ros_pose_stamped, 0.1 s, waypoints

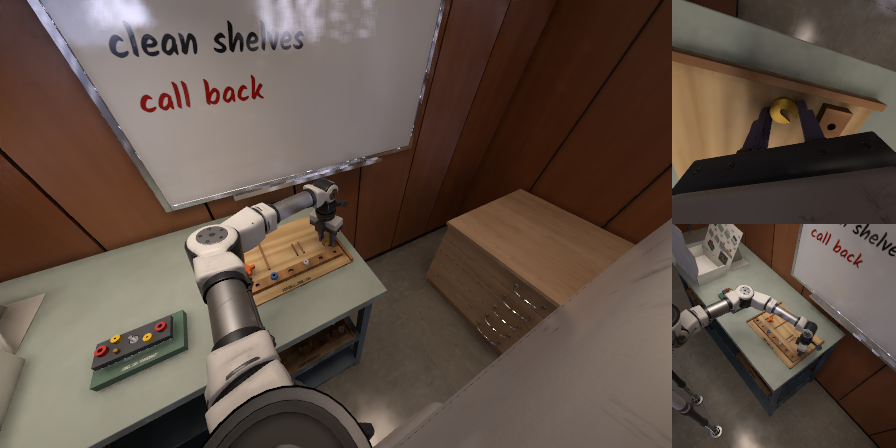R 770 -284 22, 0 1 -100, -88 -48 0, 37. Base. Camera 243 -40 636, 65 -35 -68, -48 -88 0
pose: {position: {x: 0.7695, y: -0.2841, z: 0.0223}, orientation: {x: -0.859, y: 0.512, z: 0.003, w: 0.004}}
gripper: {position: 0.0366}
base: {forward: 0.0000, left: 0.0000, turn_left: 0.000}

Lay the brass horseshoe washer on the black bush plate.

pose: {position: {x: 0.7695, y: -0.2841, z: 0.0293}, orientation: {x: -0.862, y: 0.508, z: 0.001, w: 0.000}}
gripper: {position: 0.0266}
base: {forward: -0.0003, left: 0.0003, turn_left: 0.000}
